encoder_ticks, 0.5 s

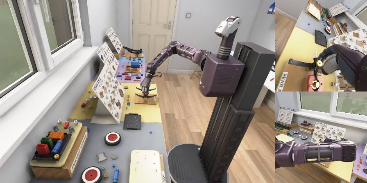R joints 99 59 -123 108 104 -30 -27, 460 -170 93, 0 0 -100, 46 89 0, 20, tips 12 22 105, 19 55 105, 5 54 104, -8 35 48, -18 34 43. Torso joints 615. Base. Camera 489 914 734, 3 -86 -50, -100 -5 3
3169,2724,650,3276,3228,1710,1737,20,12,22,105,19,55,105,5,54,104,-8,35,48,-18,34,43,615,0,0,2048

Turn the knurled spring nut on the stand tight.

3053,2664,814,3103,3474,1430,1211,22,12,21,105,19,56,105,5,56,105,-8,34,52,-18,33,46,614,0,0,2048
